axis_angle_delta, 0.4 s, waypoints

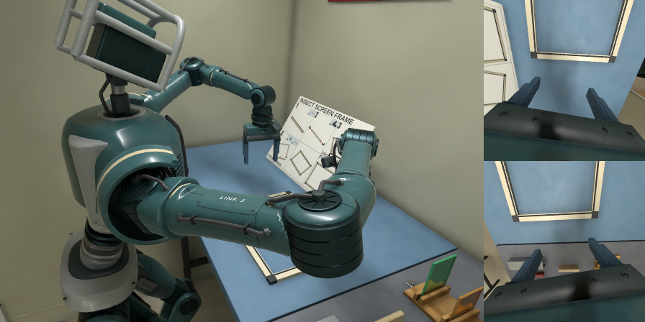R 443 -287 991, -1 0 -100, 98 19 -1, 90. L 440 116 992, 0 -1 -100, -99 17 -1, 90. Base. Camera 7 -715 1436, 36 82 -44, 92 -40 1

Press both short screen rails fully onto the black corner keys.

done
